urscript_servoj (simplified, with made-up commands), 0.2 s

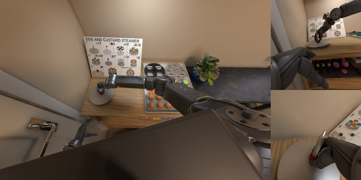R joints 52 7 -82 73 45 -38 49, 498 152 33, -21 36 -91, 87 49 0, 22, tips 13 21 105, 20 56 105, 5 56 105, -8 35 50, -18 34 46. L joints -53 25 7 121 92 -18 -38, 265 218 8, 27 -57 -78, -96 -9 -27, 81, tips 13 10 103, 18 -89 104, 3 -90 105, -11 -90 102, -24 -88 86. Torso joints 797. Base. Head -15 60. Camera 116 -16 631, 48 -13 -87, -26 -97 0
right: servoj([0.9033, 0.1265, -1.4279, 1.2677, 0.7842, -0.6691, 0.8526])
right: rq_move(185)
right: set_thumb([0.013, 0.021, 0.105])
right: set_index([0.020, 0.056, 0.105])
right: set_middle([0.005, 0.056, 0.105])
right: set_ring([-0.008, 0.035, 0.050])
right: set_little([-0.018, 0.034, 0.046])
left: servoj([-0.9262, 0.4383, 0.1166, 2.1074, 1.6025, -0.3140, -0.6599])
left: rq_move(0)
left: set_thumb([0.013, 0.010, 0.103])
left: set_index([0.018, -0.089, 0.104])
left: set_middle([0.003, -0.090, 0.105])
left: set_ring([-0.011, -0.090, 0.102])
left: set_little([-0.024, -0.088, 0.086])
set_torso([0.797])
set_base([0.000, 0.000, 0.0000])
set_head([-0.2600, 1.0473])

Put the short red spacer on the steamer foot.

right: servoj([0.9001, 0.1240, -1.4284, 1.2618, 0.7808, -0.6647, 0.8513])
right: rq_move(183)
right: set_thumb([0.013, 0.020, 0.105])
right: set_index([0.020, 0.057, 0.105])
right: set_middle([0.005, 0.057, 0.105])
right: set_little([-0.018, 0.034, 0.045])
left: servoj([-0.9256, 0.4386, 0.1163, 2.1072, 1.6019, -0.3140, -0.6589])
set_base([0.000, 0.000, -0.0001])
